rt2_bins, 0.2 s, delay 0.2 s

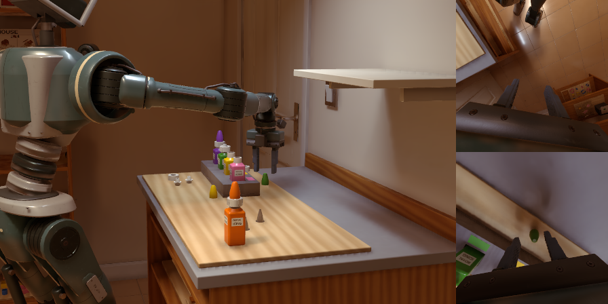R 590 -309 921, 1 0 -100, 22 -97 0, 48. L 373 271 1066, 1 0 -100, -29 96 0, 52. Base. Camera -931 -1433 1320, 75 63 -18, 64 -77 0

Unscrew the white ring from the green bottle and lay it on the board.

0 128 140 139 128 128 79 143 128 128 128 128 128 128 134 128 128 128
